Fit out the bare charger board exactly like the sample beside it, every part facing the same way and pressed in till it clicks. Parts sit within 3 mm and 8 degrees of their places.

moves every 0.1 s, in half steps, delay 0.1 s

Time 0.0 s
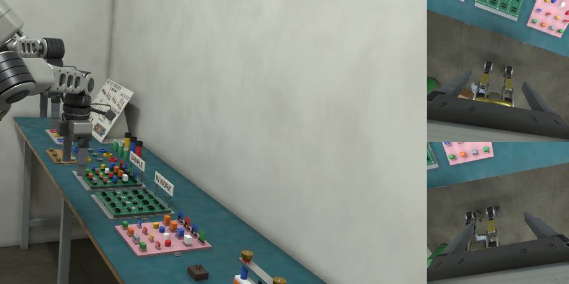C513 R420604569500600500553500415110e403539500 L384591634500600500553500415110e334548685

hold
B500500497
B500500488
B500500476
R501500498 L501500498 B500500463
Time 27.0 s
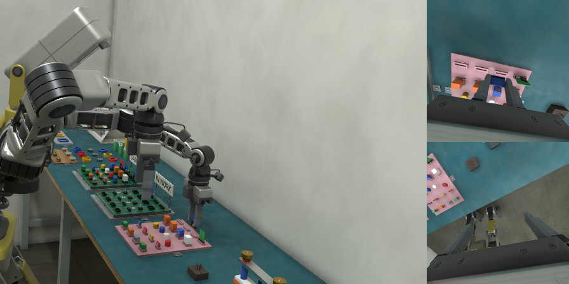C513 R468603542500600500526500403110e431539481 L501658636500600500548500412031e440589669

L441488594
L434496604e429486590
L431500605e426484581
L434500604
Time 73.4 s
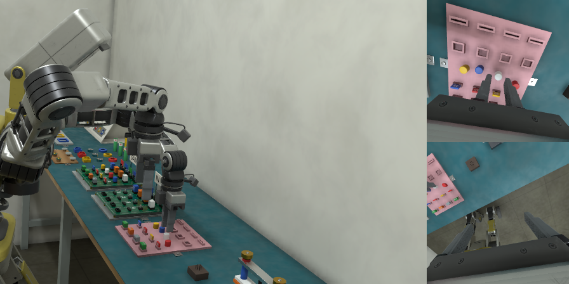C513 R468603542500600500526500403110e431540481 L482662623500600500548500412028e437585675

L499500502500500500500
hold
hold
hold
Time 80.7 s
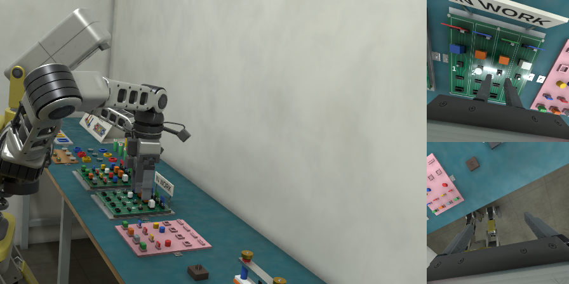C513 R468603542500600500526500403110e431540481 L450655680500600500548500412028e387583710

L558500379
L560500380
L560502380
L560502382e600496424
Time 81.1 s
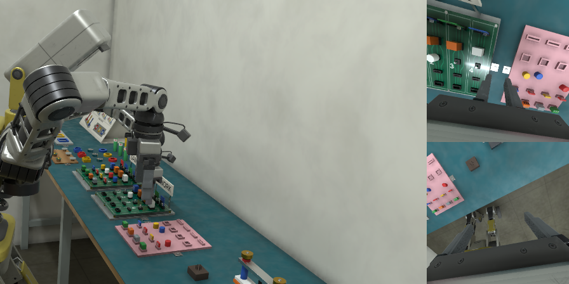C513 R468603542500600500526500403110e431541481 L463655654500600501548501412028e411581700

L558500381
L558502379
L557506383
L552518396
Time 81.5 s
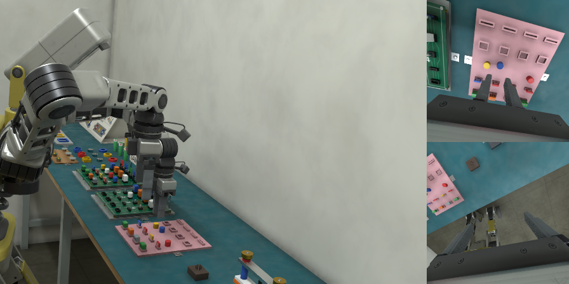C513 R468603542500600500526500403110e431540481 L475655629499600500548501412028e431581682

L542532416
L526538451
L512534480
L505520497
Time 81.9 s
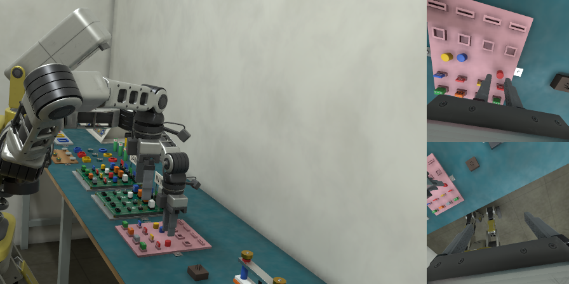C513 R468603542500600500526500403110e431540481 L484661611499600500548501412028e441586666

hold
hold
hold
hold
L499510502
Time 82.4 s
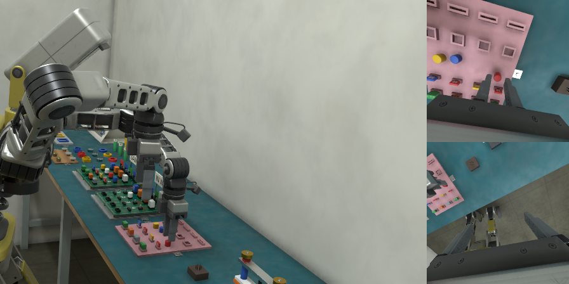C513 R468603542500600500526500403110e431540481 L484663610500600500548500412028e442588665

L499518502
L500522500
L500520500
L500518500
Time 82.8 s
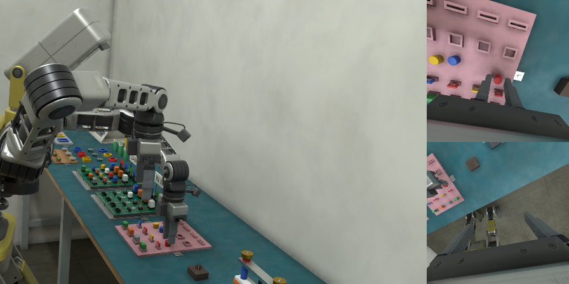C513 R468603542500600500526500403110e431540481 L484666611500600500548500412028e442589665

L500510500
L500504500
hold
L500500500500500500472
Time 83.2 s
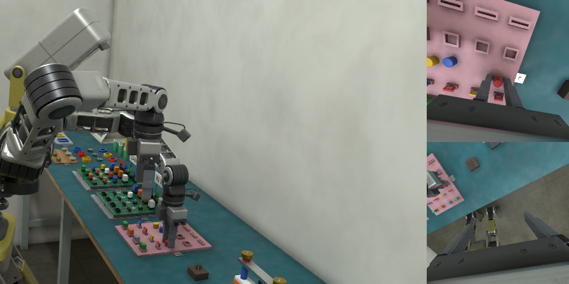C513 R468603542500600500526500403110e431540481 L484669611500600500548500412028e442591664

L500500500
hold
hold
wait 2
L499480502
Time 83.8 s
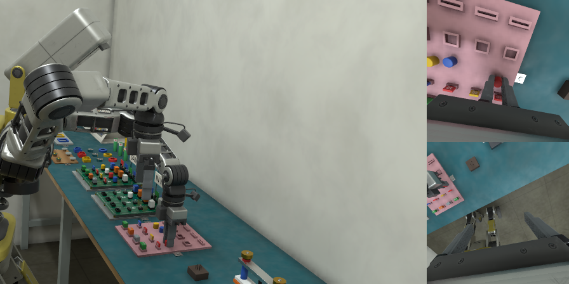C513 R468603542500600500526500403110e431540481 L484669611500600500548500412016e442591664

L495458509
L481446538e479458544
L466450569
L452466599
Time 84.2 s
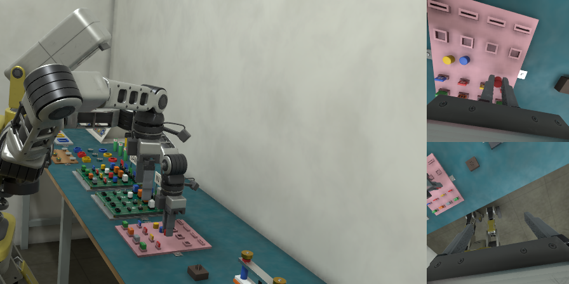C513 R468604542500600500526500403110e431540481 L482660616500600500548500412016e440586669

L444484613
L440496620
L442500621
L442502621e403496581
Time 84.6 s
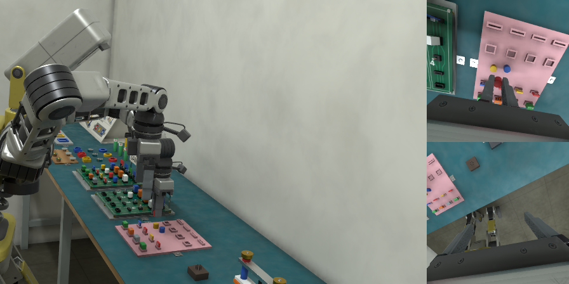C513 R468603542500600500526500403110e431540481 L470657640500600500548500412016e426582689

L440500620e395496572
L440498620e392500561
L442502619e390506551
L447504608e401510537
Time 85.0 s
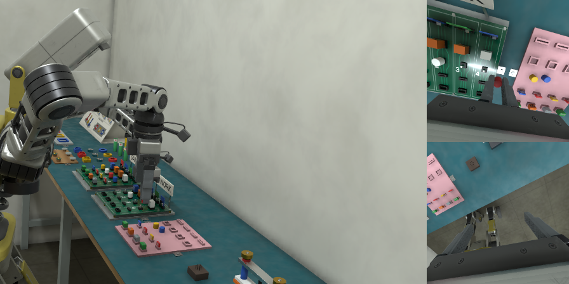C513 R468603542500600500526500403110e431540481 L457657665500600500548500412016e404581704

L456508590e421512524
L472514557
L486520527
L495516509
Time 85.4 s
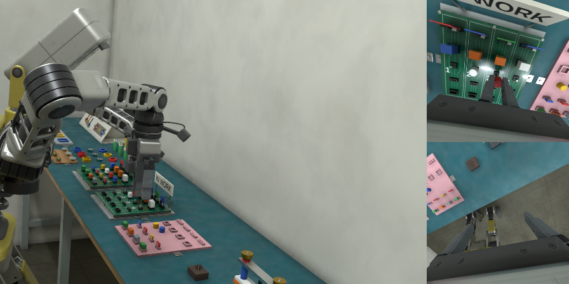C513 R468603542500600500526500403110e431540481 L449659681500600500548500412016e387584710

hold
hold
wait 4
L502504499
L502508499
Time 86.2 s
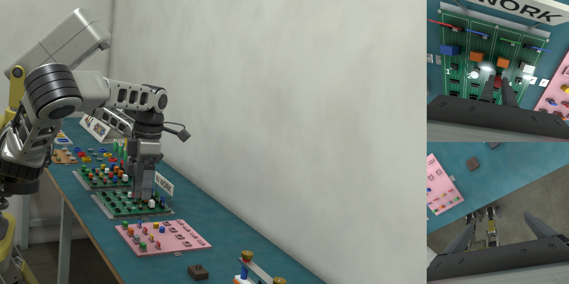C513 R468603542500600500526500403110e431540481 L449661682500600500548500412016e386584710

L500510500
L500510500
L500510500
L500508500
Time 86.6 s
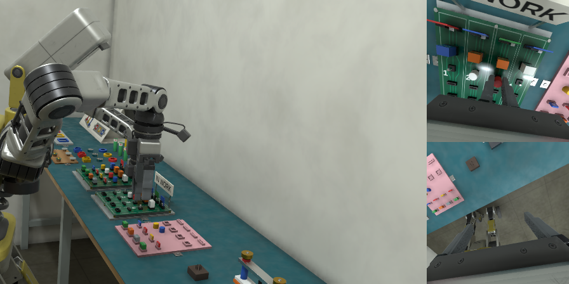C513 R468603542500600500526500403110e431540481 L449663682500600500548500412016e387585710

hold
L500502500
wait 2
L500508500
L498516499
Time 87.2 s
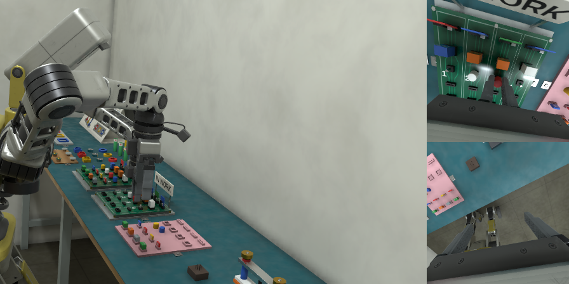C513 R468603542500600500526500403110e431540481 L449663682500600500548500412016e387585710

L496526501499500502500
L494534500
L494536500
L494534500
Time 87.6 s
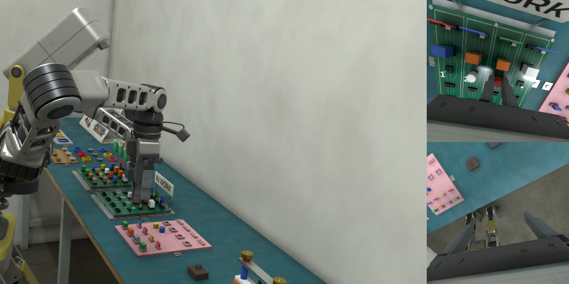C513 R468603542500600500526500403110e431540481 L449665682500600501548500412017e388586710

L496520501
L498506501499500502500
L500498500
L500492500500500500500
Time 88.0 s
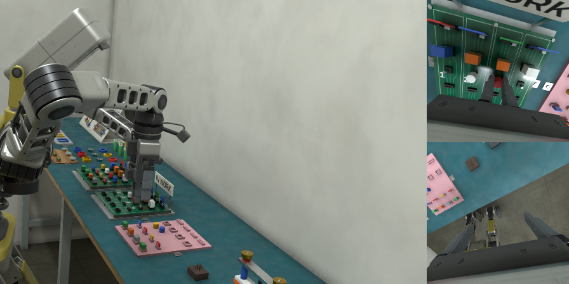C513 R468604542500600500526500403110e431540481 L449665682500600500548500412016e387586710

L500490500
hold
hold
L500494500500500500512
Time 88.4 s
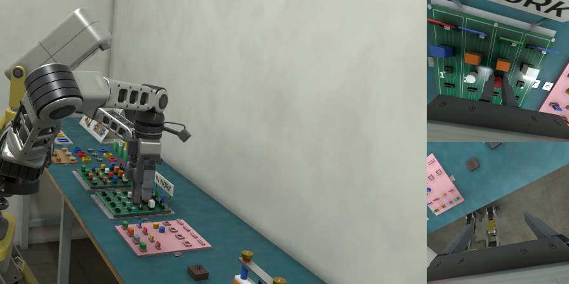C513 R468603543500600500526500403110e431540481 L449665682500600500548500412016e387586710

hold
L501480498
L504466493
L518456472500508500500e525480492
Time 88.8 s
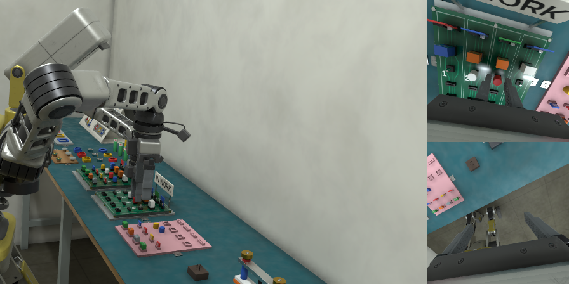C513 R468603542500600500526500403110e431540481 L449662682500600500548500412028e387585710

L532460445500520500500
L548476418499536502500
L558490402499550502500
L562498395500560500500
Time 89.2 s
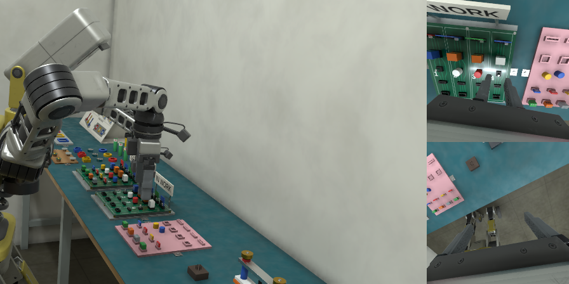C513 R468603542500600500526500403110e431540481 L457655668500600500530500405028e396582708

L562500395500564500500e603492442
L562504395500560500500e600494432
L561508399501554498500
L549522412498538499500
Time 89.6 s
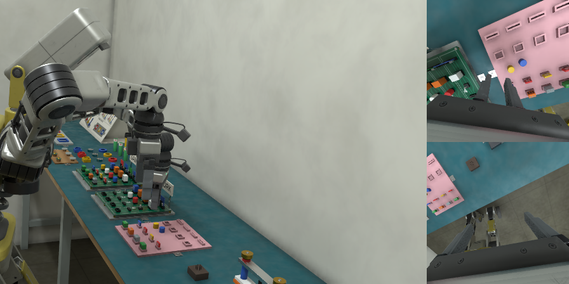C513 R468603542500600500526500403110e431540481 L471655646499600501486501401028e418580695

L539534434498522499500
L523536463
L511528484
L502516499
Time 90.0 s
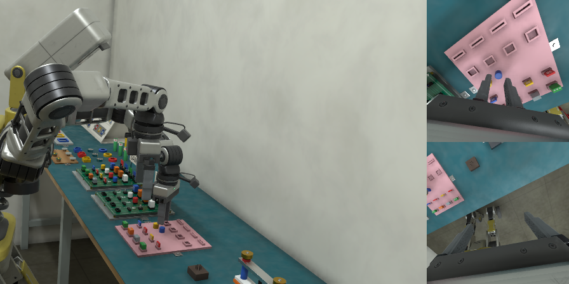C513 R468603542500600500526500403110e431540481 L478662634499600500472500404028e430584684

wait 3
L500500500
hold
hold
L498510499
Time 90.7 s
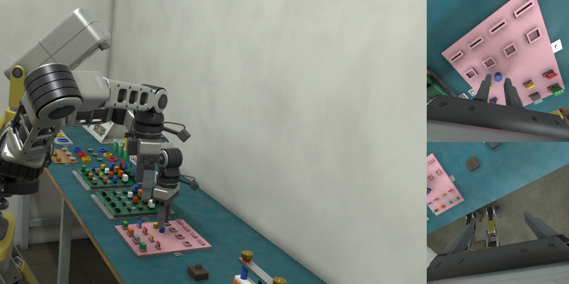C513 R468603542500600500526500403110e431540481 L478663634500600500472500404028e431585684

L498520499
L500524500
L500520500
L500516500
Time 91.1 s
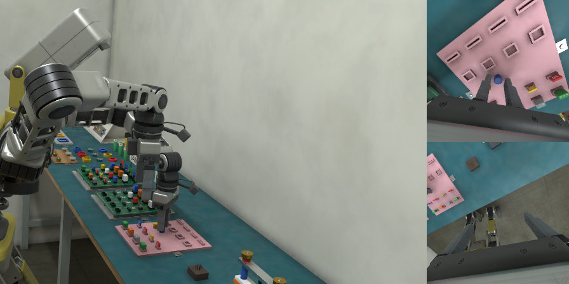C513 R468603542500600500526500403110e431540481 L478667634500600500472500404028e431587683

L500510500
hold
hold
L500500500500500500472
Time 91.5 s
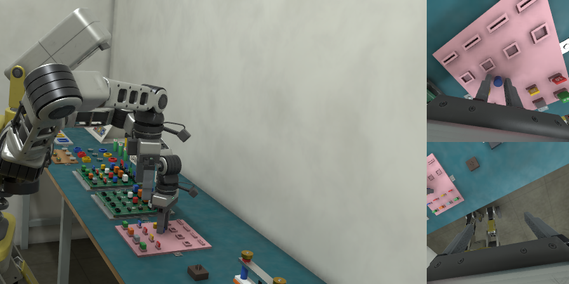C513 R468603542500600500526500403110e431540481 L478669634500600500472500404028e431588683

hold
hold
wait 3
L500484500
L496466505
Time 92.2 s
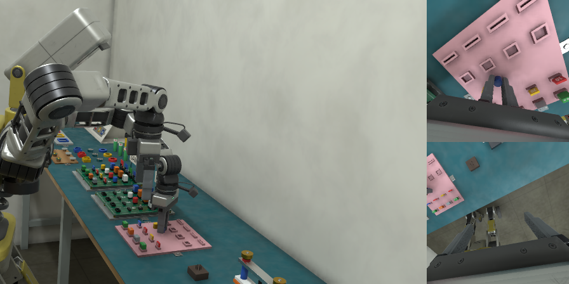C513 R468603542500600500526500403110e431540481 L478669634500600500472500404017e431588683

L484450527
L469448552
L453462578e432470564
L441480594
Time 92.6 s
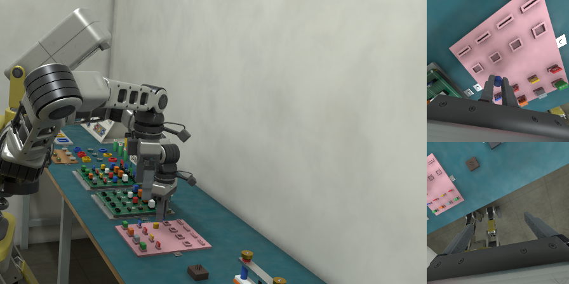C513 R468603542500600500526500403110e431540481 L474660639500600500472500404017e426584689

L437492601
L439498601
L445506586
L456510569
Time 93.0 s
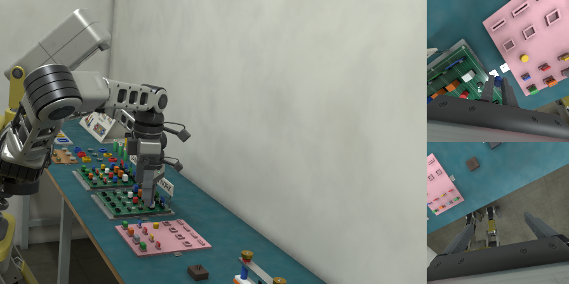C513 R468603542500600500526500403110e431540481 L462657660500600500472500404017e407582703

L474516543
L488520522
hold
hold
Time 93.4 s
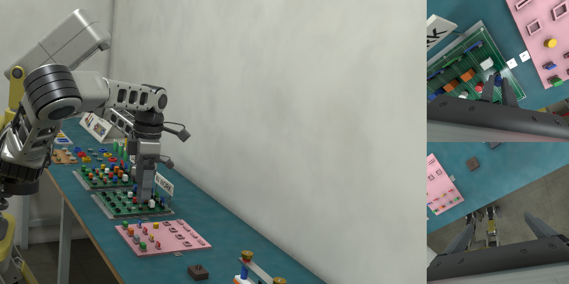C513 R468603542500600500526500403110e431540481 L455660670500600500472500404017e397584707

hold
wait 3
L500502500
hold
hold
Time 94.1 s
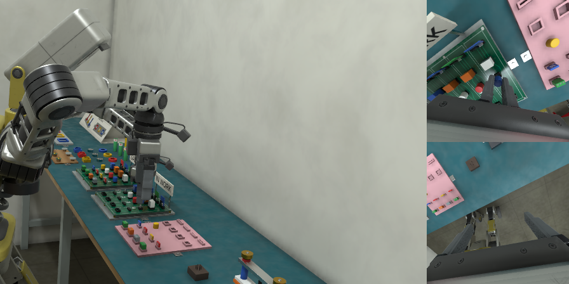C513 R468603542500600500526500403110e431540481 L455660670500600500472500404017e397584707

hold
L500504500
L500508500
L500510500
L500508500
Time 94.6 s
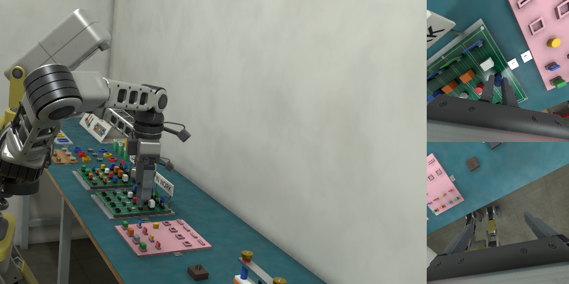C513 R468603542500600500526500403110e431540481 L455661670500600500472500404017e397584707

L500508500
L500508500
L499506502
hold
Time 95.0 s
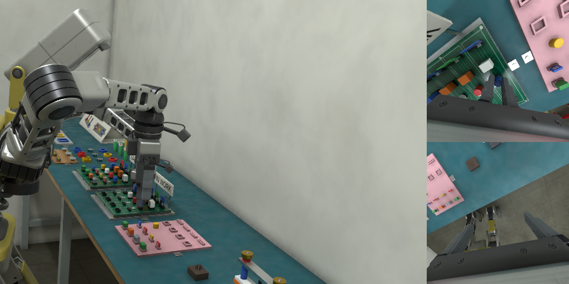C513 R468603542500600500526500403110e431540481 L455663670500600500472500404017e398585707

L500500500
Le502494499
hold
hold
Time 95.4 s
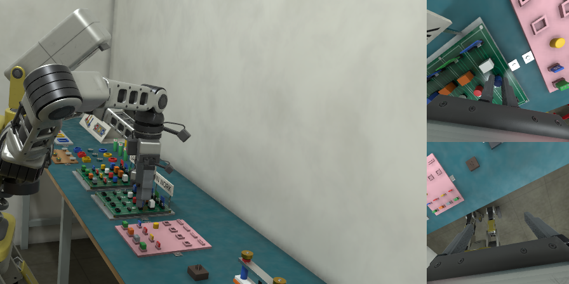C513 R468603542500600500526500403110e431540481 L455664670500600500472500404017e398585707

L500508500
L500516500
L496526501
L493536502499500502500
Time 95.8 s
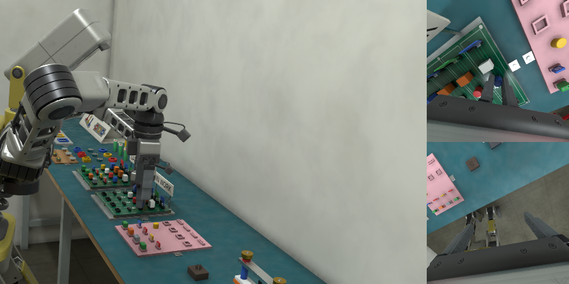C513 R468603542500600500526500403110e431540481 L455664670500600500472500404017e398585707

L493540502
L493536502
L496522501
L498506501499500502500
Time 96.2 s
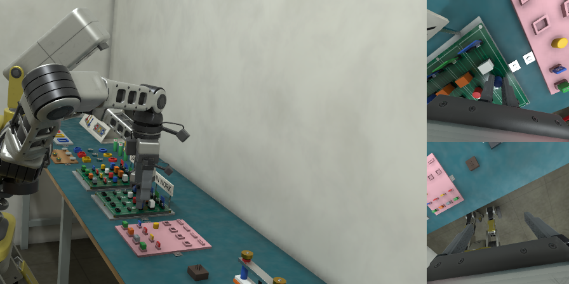C513 R468603542500600500526500403110e431540481 L455665670501600500472500404017e398585707

L499498502
L500492500
L500490500
hold
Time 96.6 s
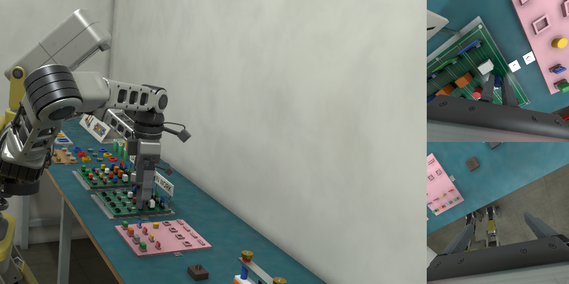C513 R468604542500600500526500403110e431540481 L455665670500600500472500404017e398585707

hold
L500494500500500500511
L500496500
L501482498
L504472493
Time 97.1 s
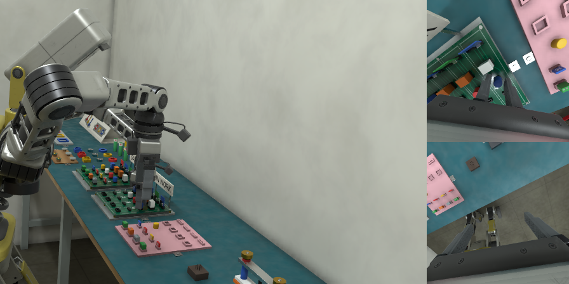C513 R468603542500600500526500403110e431540481 L455664670501600500472500404028e398585707

L520472466500486500500
L534482437500470500500e562484472
L550492410499452502500
L557498400500440500500
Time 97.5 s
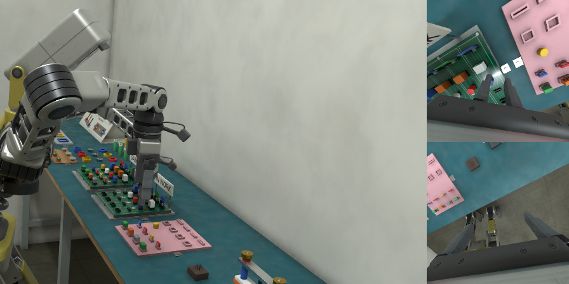C513 R468603542500600500526500403110e431540481 L459659663500600500482500402028e404583705

L553506405500444500500
L545514421500458500500
L529520448500476500500
L513522475
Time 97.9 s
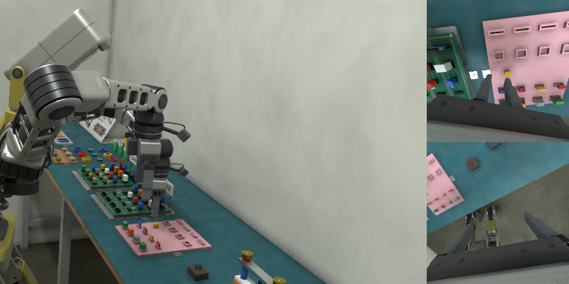C513 R468603542500600500526500403110e431540481 L470660644500600500520500402028e422583693

L504514493
hold
hold
hold
hold
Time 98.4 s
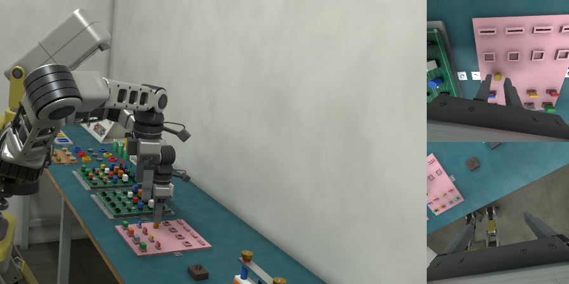C513 R468603542500600500526500403110e431540481 L472663641500600500524500403028e425585690

L500510500
L500518500
L500524500
L500522500
L500516500
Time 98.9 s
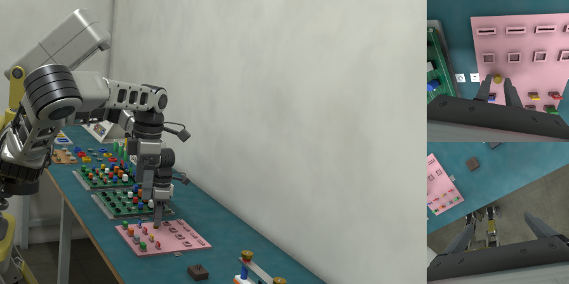C513 R468603542500600500526500403110e431540481 L472666641500600500523500403028e425586690

L500510500
hold
hold
L500500500500500500472
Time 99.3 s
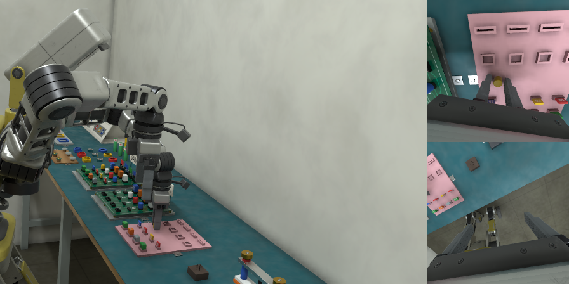C513 R468603542500600500526500403110e431540481 L472669641500600500523500403028e426588689

hold
hold
hold
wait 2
L500482500
